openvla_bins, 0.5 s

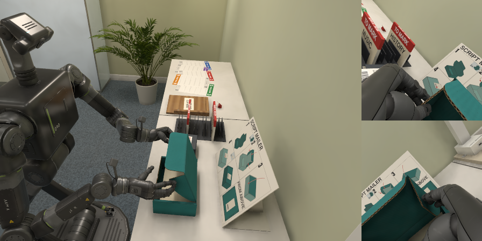R -71 214 894, 63 -22 75, 76 41 -51, 96, tips 15 -12 123, 21 105 125, 4 106 126, -12 107 121, -28 104 102. L -15 102 1057, 82 56 -9, -43 51 -75, 0, tips 16 -38 124, 22 -53 127, 4 -52 124, -12 -51 121, -27 -49 109. Base. Camera 877, 4 -82 -58

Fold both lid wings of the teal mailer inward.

101 153 139 104 85 133 255 128 128 128 127 128 128 128 128 128 128 128 128 128 128 128 105 152 146 128 128 128 0 128 128 128 128 128 128 128 128 128 128 128 128 128 128 128 128 128 128
